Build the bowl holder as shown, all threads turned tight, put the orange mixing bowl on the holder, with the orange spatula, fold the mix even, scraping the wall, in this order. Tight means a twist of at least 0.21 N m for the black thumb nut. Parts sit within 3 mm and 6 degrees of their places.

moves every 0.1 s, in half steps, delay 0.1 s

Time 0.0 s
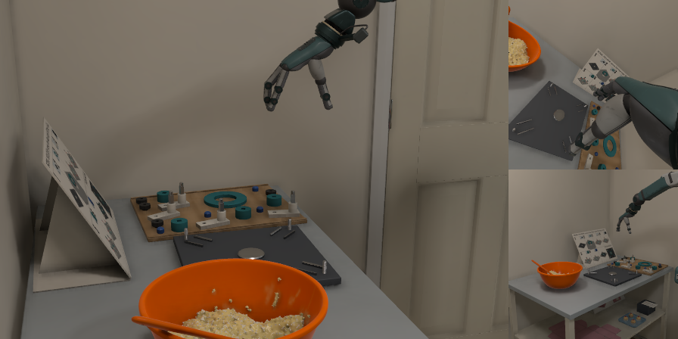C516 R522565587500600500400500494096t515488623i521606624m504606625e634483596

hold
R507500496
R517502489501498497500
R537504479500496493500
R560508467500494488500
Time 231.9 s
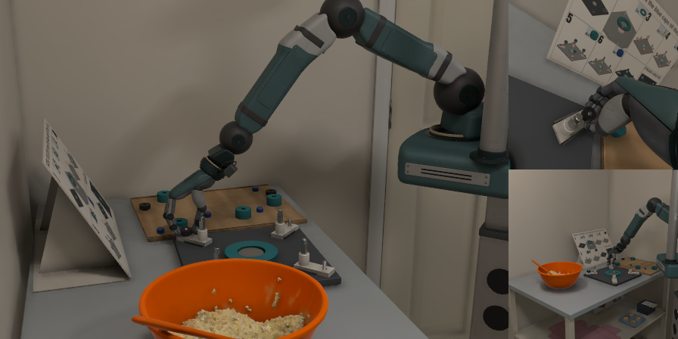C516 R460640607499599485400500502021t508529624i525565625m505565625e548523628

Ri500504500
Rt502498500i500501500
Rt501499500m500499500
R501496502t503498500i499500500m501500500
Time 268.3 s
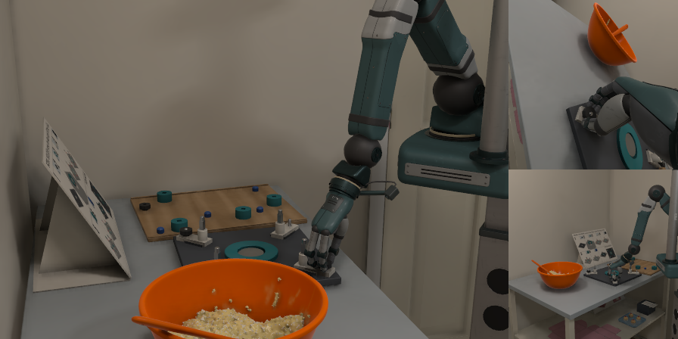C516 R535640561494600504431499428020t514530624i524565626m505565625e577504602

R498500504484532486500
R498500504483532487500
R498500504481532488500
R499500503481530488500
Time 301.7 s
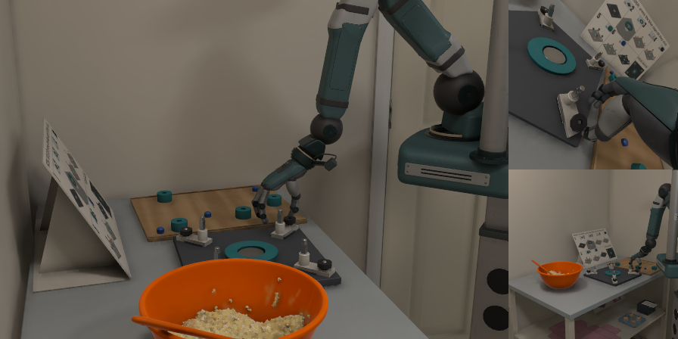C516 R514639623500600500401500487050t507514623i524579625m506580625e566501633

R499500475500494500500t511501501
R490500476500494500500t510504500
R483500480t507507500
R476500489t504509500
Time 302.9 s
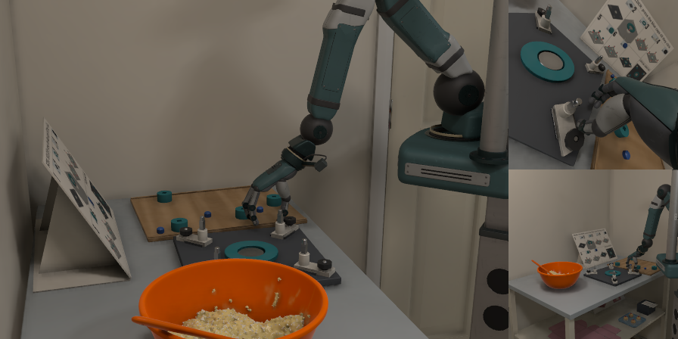C516 R508639621500600500401500487041t520523624i524579625m506580625e565503632

R522502512500502500500t492490500
R527500505500500500500t496488500
R526500496500498500500t499488501
R523502488500496500500t503489501
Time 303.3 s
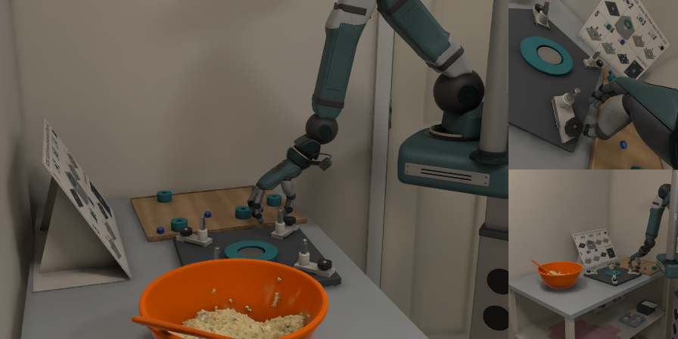C516 R512639624500600500401500489044t508520623i524579625m506580625e566502634

R516500480500494500500t506493501
R507500477500494500500t507496501
R499500475500494500500t507500501
R492500476500494500500t507503501
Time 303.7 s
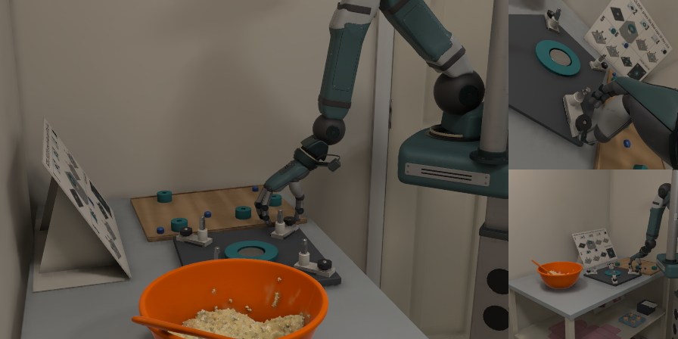C516 R515639620500600500401500485057t510507624i524579625m506580625e566501632

R485500479t507506500
R478500488t506509500
R473500495t503511500
R473500503t500513500
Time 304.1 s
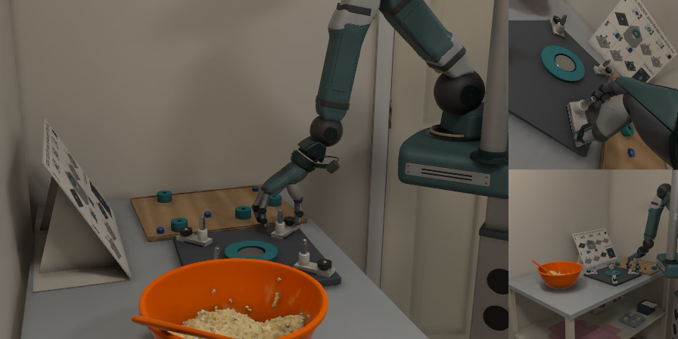C516 R513639616500600500402500482059t518505624i524579625m506580625e566502630

R476498510500504500500t496513500
R481500519500506500500t494511499
R490500525501506502500
R500500526501506502500t490502499
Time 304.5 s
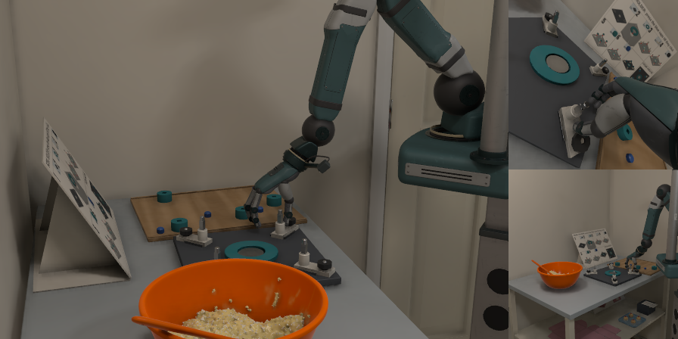C516 R509639618500600500401500485046t524519624i524579625m506580625e565503631

R508500524t492497500
R514500519500504500500t492494500
R521500515t494492501
R525500506t498491501
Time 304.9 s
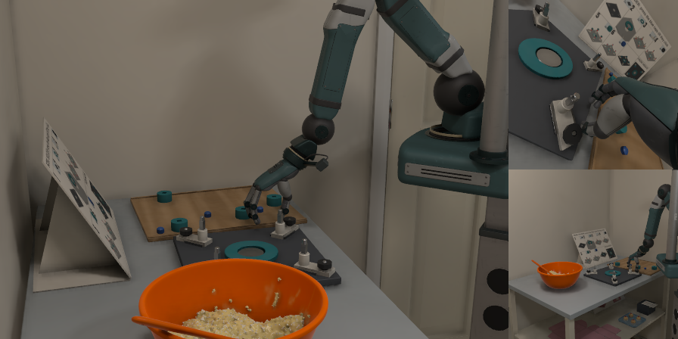C516 R509639623500600500401500488041t513523623i524579625m506580625e565502633

R525502499t500489501
R517502497t503489501
Rt505491501
Rt507494501
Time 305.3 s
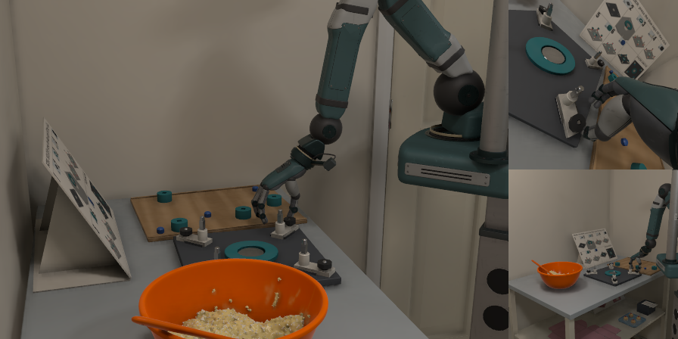C516 R514639623500600500401500488049t508515624i524579625m506580625e566502633

Rt508496501
Rt508498501
Rt508501501
R500500500500500500500t508503500
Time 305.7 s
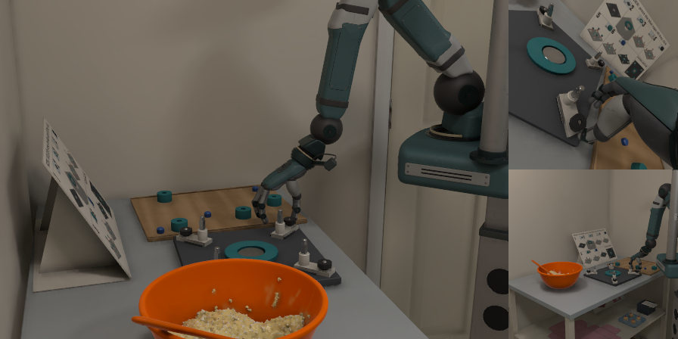C516 R514639623500600500401500488056t512508624i524579625m506580625e566501633

Rt508505500
Rt508506500
R503500493500498500500t508507500
R508500486500496500500t508508500
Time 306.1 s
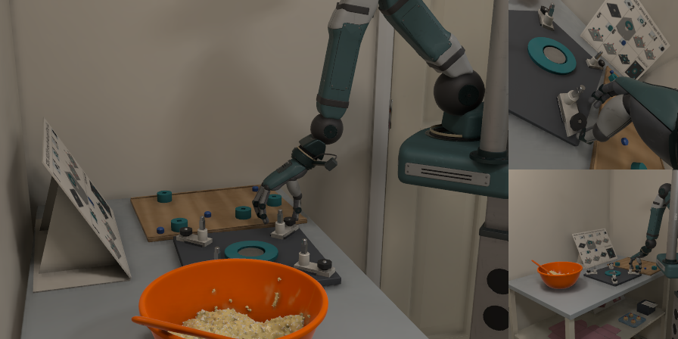C516 R514639623500600500401500488056t514508624i524579625m506580625e566501633

R506500480500494500500t508509500
R500500477500494500500t507510500
R491500475498496501500t504510499
R483500477498496501500t502511499
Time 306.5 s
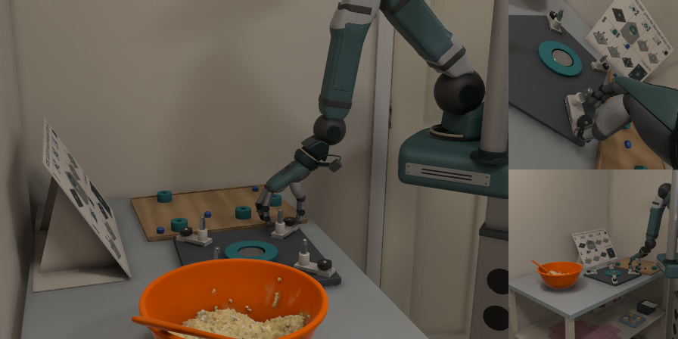C516 R516639619500600501401501484055t519510625i524579625m506580625e566501631

R479500485t499510499
R476498492t497509499
R474498500t495507499
R475498509500502500500t493504500
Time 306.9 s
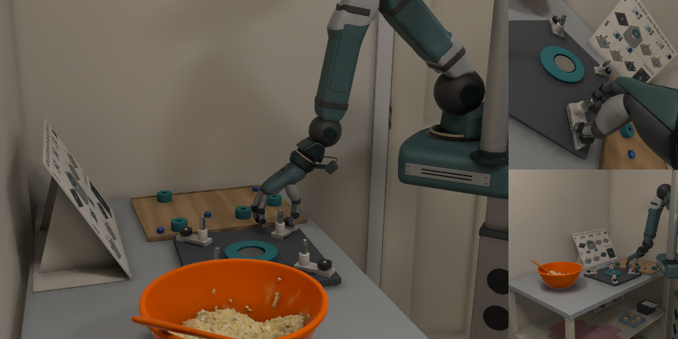C516 R512639616500600500402500482047t522517624i524579625m506580625e566502630

R480500517500506500500t493501500
R488500522500506500500t492499500
R497500525500506500500t492497500
R504500526500506500500t494494500
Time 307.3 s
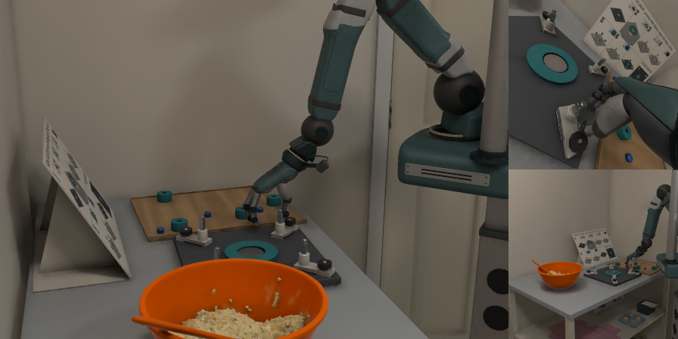C516 R508639619500600500401500485042t518522624i524579625m506580625e565503631

R512500523t496492501
R518500517501502502500t497491501
R524500508t499490501
R526500500500500500500t502490501
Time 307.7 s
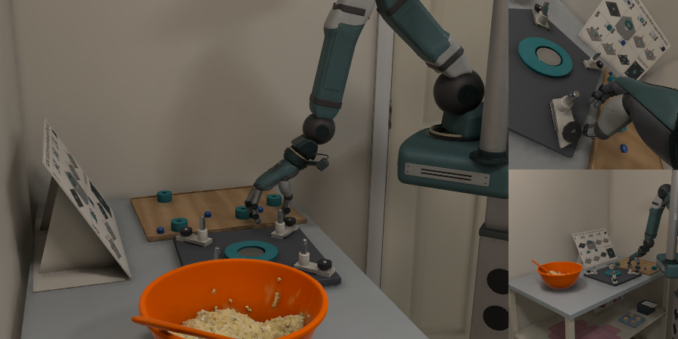C516 R510639623500600500401500488044t511520624i524579625m506580625e565502633

R525502491500498500500t504490501
R519502486500496500500t505492500
R512500478500494500500t507496500
R505500473500494500500t508499500
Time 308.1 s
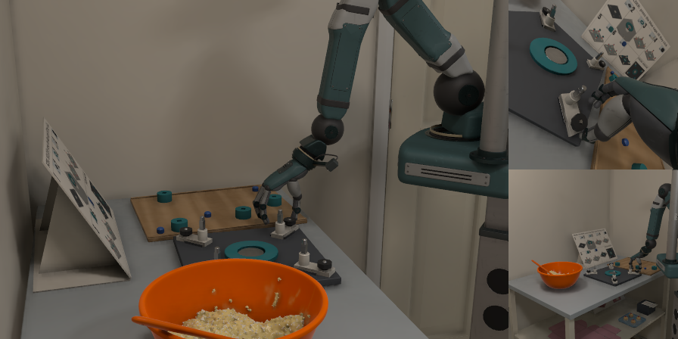C516 R515639622500600500401500487054t509510624i524579625m506580625e566501633

R496500474500494500500t507503500
R486500478500496500500t505505500
R480500484t503507500
R478498490t501509500
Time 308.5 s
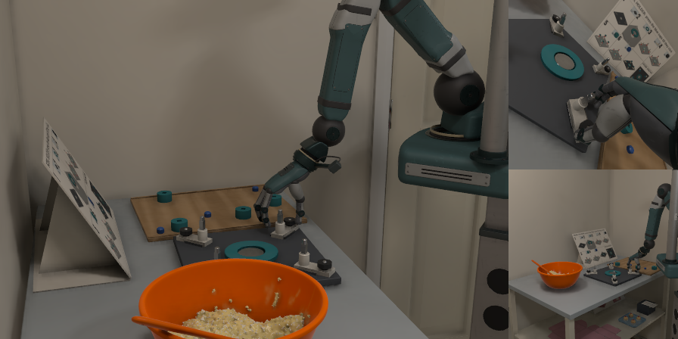C516 R515639617500600500402500482058t518506624i524579625m506580625e566502630

R476498499t499511500
R476500508500502500500t496512500
R479500515500504500500t494511500
R485500521500506500500
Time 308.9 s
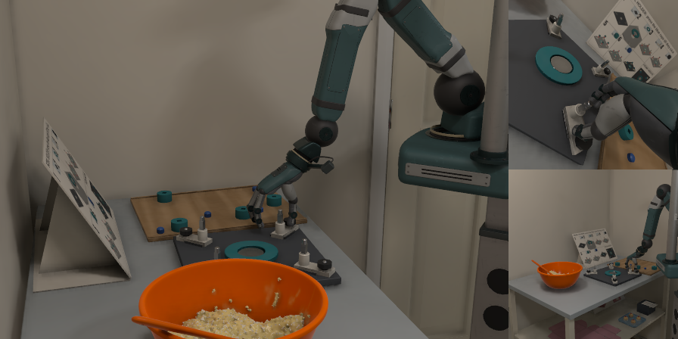C516 R510639617500600500401500483051t525514624i524579625m506580625e565503631

R494500525500506500500t490504500
R504500526500504500500t489500500
R512500523501504502500t491497500
R519500519t493494500
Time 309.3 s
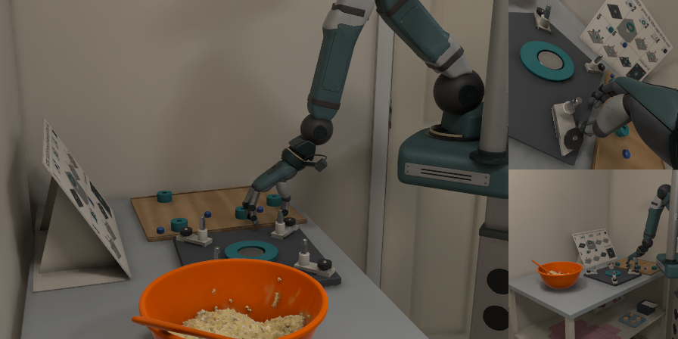C516 R508639621500600500401500487041t517523624i524579625m506580625e565503633

R522500510t497493500
R523500502t500492500
R516500499t502493500
Rt504492501
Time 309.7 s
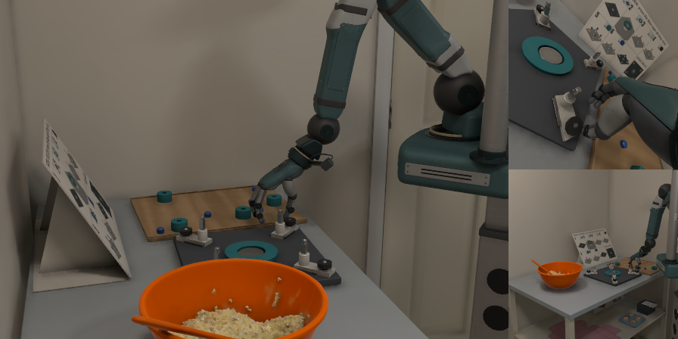C516 R512639624499600500401499488045t509519624i524579625m506580625e566502634

Rt506493501
Rt507495501
Rt508497500
Rt508499500
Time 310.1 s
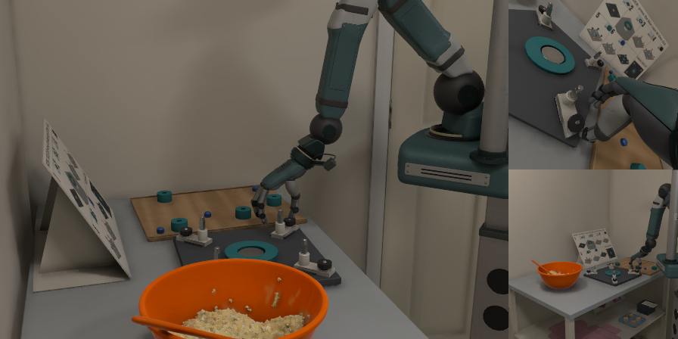C516 R513639624499600500401499488052t510512624i524579625m506580625e566502633

Rt508500500
Rt508502500
Rt508503501
Rt508504501
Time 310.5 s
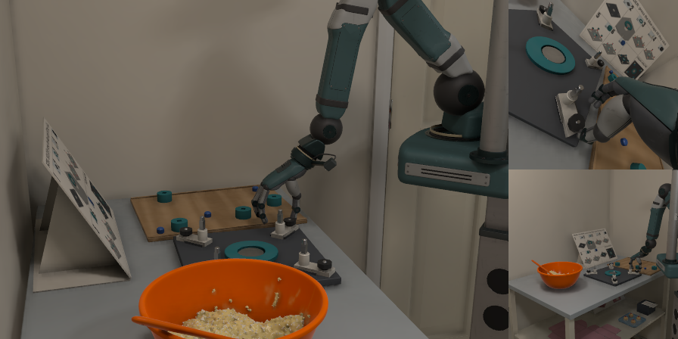C516 R514639624500600500401500488055t512509624i524579625m506580625e566502633

Rt508506501
Rt509507500
Rt509507500
R503500498t509508500
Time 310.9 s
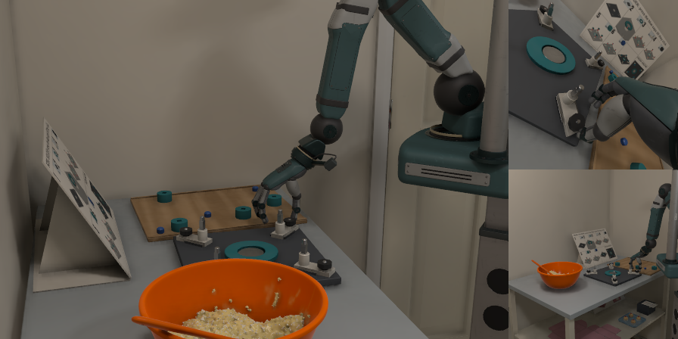C516 R514639624500600500401500488054t513510625i524579625m506580625e566501633

R508500495500500500500t510508500
R509502492500498500500t510509499
R507500489500498500500t509509499
R503500486500498500500t507509499
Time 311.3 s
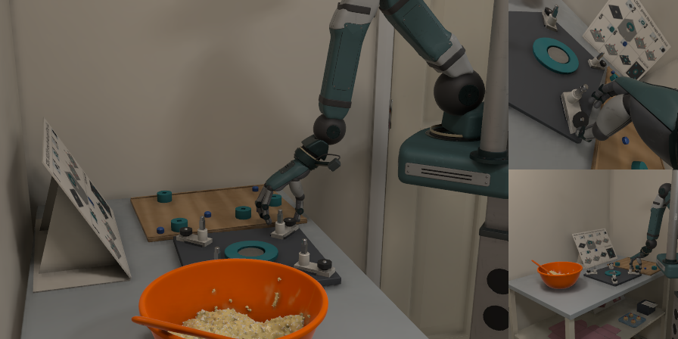C516 R516639622500600500401500486052t518512624i524579625m506580625e566501632

R499500484498498501500t505509499
R497500483498496501500t502509499
R494498483500496500500
R490498485500496500500t498507500
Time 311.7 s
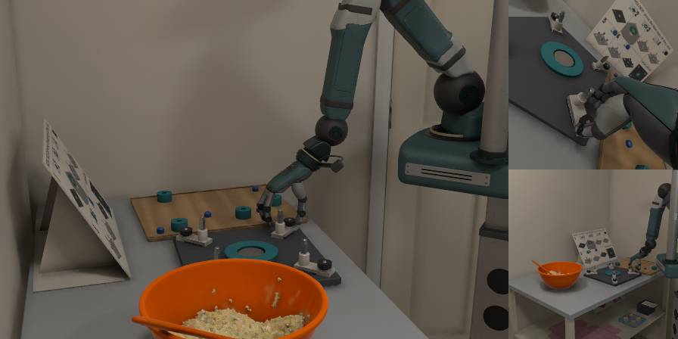C516 R517639619500600500401500484049t521515624i524579625m506580625e567501631

R489498486t497506500
R487500487500498500500t496505500
R485500488500498500500t495505500
R483500492t495504500
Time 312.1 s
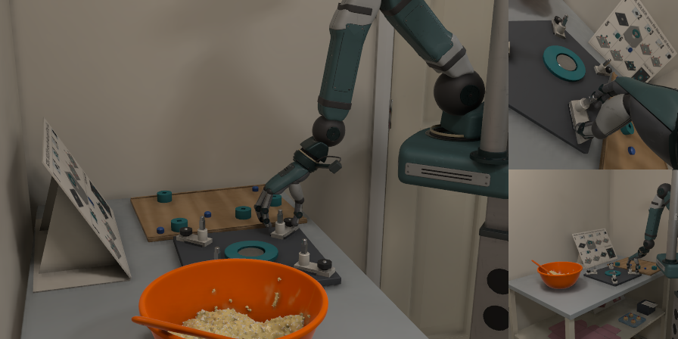C516 R515639616500600500402501482048t520517624i524579625m506580625e566502630

R482498494t494504500
R482500497t494503499
R481500500t493502499
R482500504t493501499
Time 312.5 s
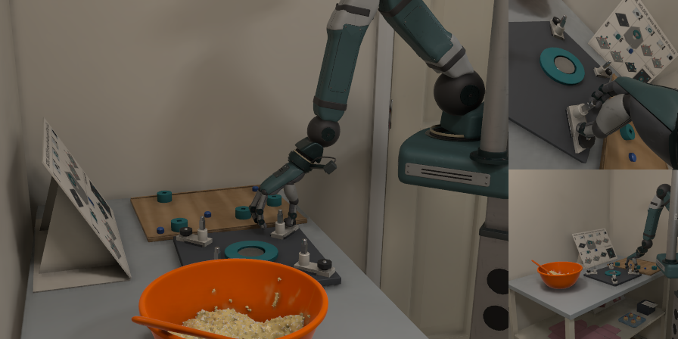C516 R512639615500600500402500482046t519518624i524579625m506580625e566502629

R484500508500502500500t492499499
R489500512t492497500
R491498513500504500500t492496500
R492498514t494494500
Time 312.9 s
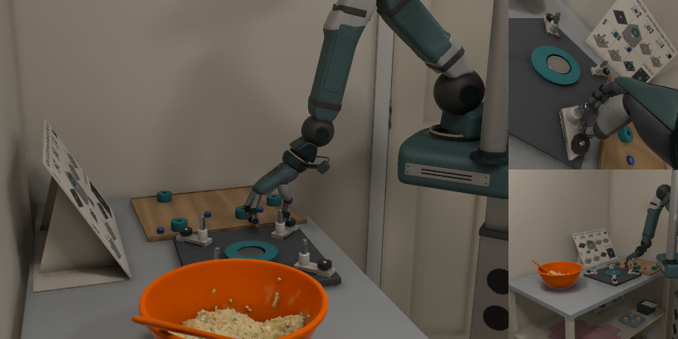C516 R509639617500600500401500483044t515520624i524579625m506580625e565503630

R496500517500504500500t496493500
R499502517500504500500t498493500
R502502518500504500500t500493500
R506500517500504500500t500492501
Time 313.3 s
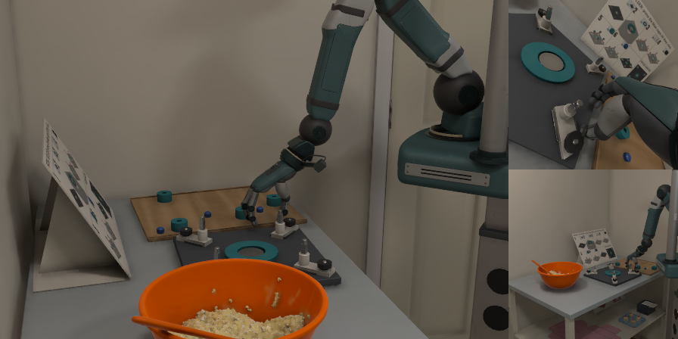C516 R507639620500600500401500486046t511518624i524579625m506580625e564503632

R508500516t501491501
R511500514500502500500t500490501
R515500512500502500500t500489500
R516500511500502500500t499488500
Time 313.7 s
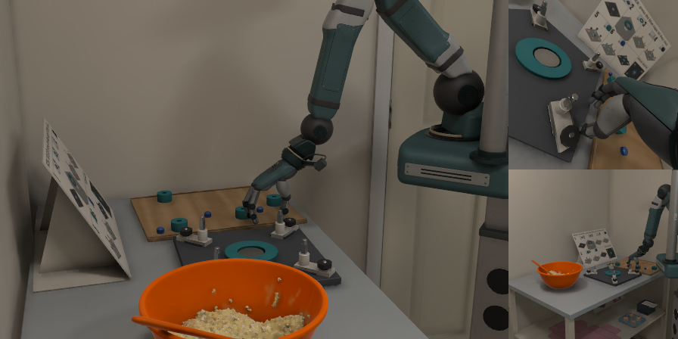C516 R509639623500600500401500489047t513518624i524579625m506580625e564503633

R517500508t502490500
R512502511500502500500t503491500
R505500516500504500500t504498500i500499500m500499500
R505500511501500502500t503509500i499497500m500498500
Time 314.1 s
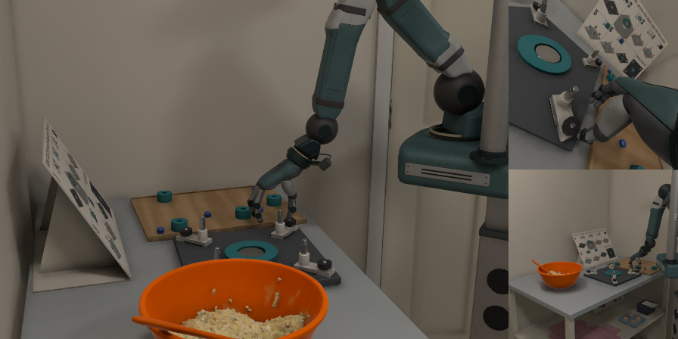C516 R511639625500600500401500490057t513508624i524579625m506580625e565502634

R510500501503494505500t502521498i499492499m500493499
R520502490506488506500t500503500i500497500m500498500
R528502485508484509500t500502500i500498500m500498500
R532502483509482511500t501507499i500494499m500495499
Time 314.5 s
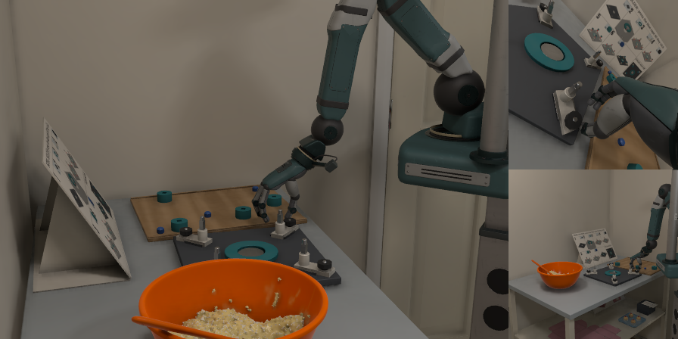C516 R514639625496600503401497485040t514520624i523574625m506575625e565502634

R532502480509480511500t503518497i499490498m500490498
R527502483508484509500t503525494i499488497m500488497
R520502487506488506500i499491498
R510500489502492503500t505493502i501506502m500501502
